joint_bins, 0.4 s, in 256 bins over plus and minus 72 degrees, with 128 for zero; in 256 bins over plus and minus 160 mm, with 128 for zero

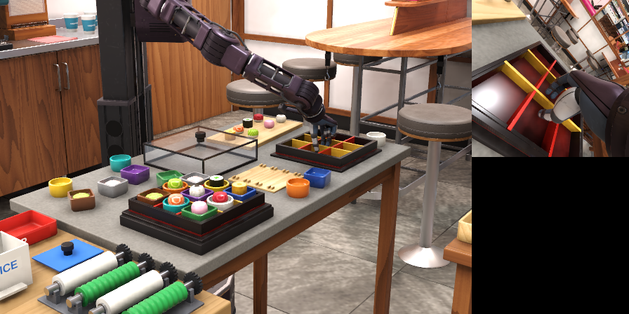R joints 62 42 -88 42 134 -50 -90, 569 -281 34, 7 2 -100, 45 89 5, 32, tips 12 18 105, 20 62 106, 5 62 106, -9 36 48, -19 34 45. Torso joints 752. Base. Camera 628 -2088 607, -16 93 -32, 99 17 -1

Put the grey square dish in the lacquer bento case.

128 128 128 129 128 128 129 207 128 124 128 128 132 128 128 133 128 129 127 130 129 128 130 128 128 128 128
